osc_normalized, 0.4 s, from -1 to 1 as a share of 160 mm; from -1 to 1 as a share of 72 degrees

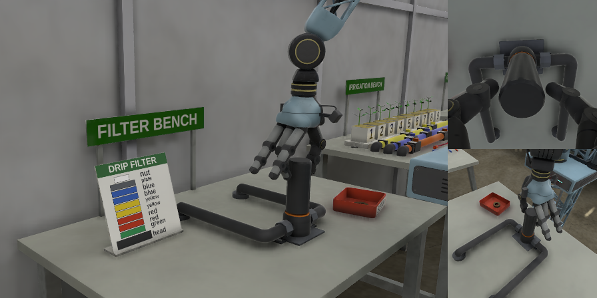R 440 232 171, 1 0 -100, 4 100 0, 66, tips 0 -46 175, 30 125 157, 0 44 178, -30 124 158. Camera -202 1107 448, 70 -68 -21, -69 -72 1

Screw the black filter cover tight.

[-0.005, -0.001, -0.001, -0.001, -0.001, 0.553, 0.13, 0.000, 0.000, 0.000, 0.000, 0.000, 0.000, 0.000, 0.000, 0.000, 0.000, 0.000, 0.000]
